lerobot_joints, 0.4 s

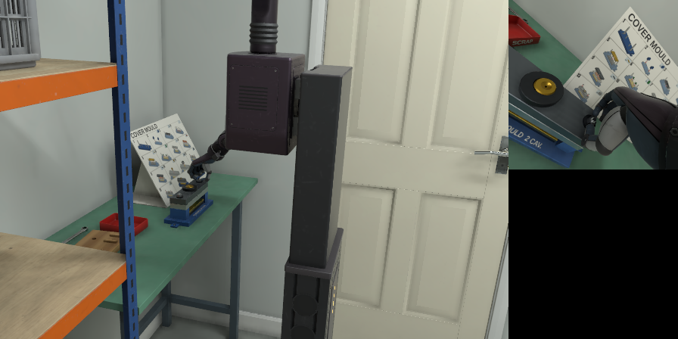R joints -20 62 -2 89 54 -28 10, 394 -458 92, 7 -1 -100, 99 -8 7, 9, tips 14 24 90, 15 55 91, 5 37 62, -8 34 55, -18 33 49. Torso joints 810. Base. Camera -247 1107 663, 25 -92 -30, -96 -28 4
{"j1.pos": -19.7, "j2.pos": 61.5, "j3.pos": -1.6, "j4.pos": 89.3, "j5.pos": 53.7, "j6.pos": -28.0, "j7.pos": 10.3, "grip.pos": 11, "thumb_x.pos": 14.2, "thumb_y.pos": 24.5, "thumb_z.pos": 90.3, "index_x.pos": 14.8, "index_y.pos": 54.6, "index_z.pos": 91.5, "middle_x.pos": 4.9, "middle_y.pos": 36.7, "middle_z.pos": 62.2, "ring_x.pos": -8.1, "ring_y.pos": 34.3, "ring_z.pos": 55.5, "little_x.pos": -18.3, "little_y.pos": 33.0, "little_z.pos": 49.5, "t1.pos": 810.1, "forward.pos": 0.0, "left.pos": 0.0, "turn_left.pos": 0.0}

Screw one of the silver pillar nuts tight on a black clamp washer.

{"j1.pos": -19.6, "j2.pos": 61.5, "j3.pos": -1.7, "j4.pos": 89.2, "j5.pos": 53.8, "j6.pos": -28.1, "j7.pos": 10.3, "grip.pos": 3, "thumb_x.pos": 14.2, "thumb_y.pos": 27.4, "thumb_z.pos": 90.3, "index_x.pos": 14.9, "index_y.pos": 48.1, "index_z.pos": 91.2, "middle_x.pos": 4.9, "middle_y.pos": 36.9, "middle_z.pos": 61.9, "ring_x.pos": -8.1, "ring_y.pos": 34.3, "ring_z.pos": 55.5, "little_x.pos": -18.1, "little_y.pos": 33.0, "little_z.pos": 49.1, "t1.pos": 810.1, "forward.pos": 0.0, "left.pos": 0.0, "turn_left.pos": 0.0}
